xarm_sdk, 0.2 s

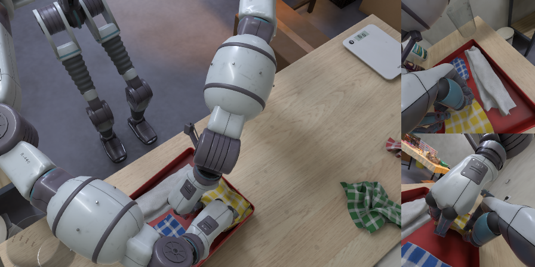R 888 -50 899, -4 28 -96, -13 95 28, 0, tips 21 46 154, 29 64 155, 4 65 155. L 802 -66 897, -3 27 -96, -13 95 28, 0, tips 20 -53 153, 31 -61 154, 5 -62 154. Base. Camera 1067 -233 1790, -41 29 -87, 58 81 0
right.set_servo_cartesian([887.8, -50.0, 899.3, 163.7, -0.4, -172.1])
right.set_gripper_position(0)
right.move_thumb(20.8, 45.5, 153.8)
right.move_index(28.5, 64.3, 155.3)
right.move_middle(4.4, 64.5, 155.1)
left.set_servo_cartesian([802.1, -65.6, 897.2, 164.0, 0.3, -172.2])
left.set_gripper_position(0)
left.move_thumb(20.2, -53.1, 152.7)
left.move_index(31.0, -61.1, 154.3)
left.move_middle(5.4, -62.1, 153.7)
base.move(0.0, 0.0, 0.0)

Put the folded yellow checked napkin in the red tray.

right.set_servo_cartesian([890.5, -65.4, 892.8, 161.6, -0.6, -172.1])
right.move_thumb(25.3, 83.2, 137.2)
right.move_index(28.7, 39.4, 143.7)
right.move_middle(6.5, 51.5, 148.4)
left.set_servo_cartesian([804.2, -81.5, 891.4, 161.6, 0.5, -172.2])
left.move_thumb(26.0, -84.9, 137.8)
left.move_index(27.9, -39.8, 143.5)
left.move_middle(6.7, -51.8, 148.4)
base.move(0.0, -0.1, 0.0)
